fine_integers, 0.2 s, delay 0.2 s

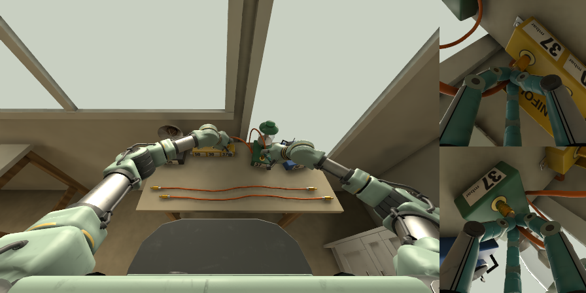R 589 -243 922, 59 28 -76, 73 22 65, 1, tips 0 -4 144, 10 6 148, -8 6 148. L 669 -40 923, 54 -37 -75, -67 34 -65, 1, tips 0 4 144, 9 -5 147, -9 -5 148. Base. Head 0 48. Camera 101 -1 1524, 67 0 -74, 0 -100 0
58879,-24310,92163,15507,21745,8649,129,0,-430,14388,959,604,14811,-843,592,14782,66930,-4007,92315,-13697,23184,-9129,56,0,398,14382,896,-524,14735,-903,-531,14779,0,0,0,4,8373

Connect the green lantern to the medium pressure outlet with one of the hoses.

58260,-24527,89097,15606,21880,8458,0,0,-453,14416,-153,-55,14223,166,-164,14192,66471,-3480,89163,-13784,23282,-8939,0,0,250,14287,-291,153,14153,405,255,14013,-3,11,1,14,8375
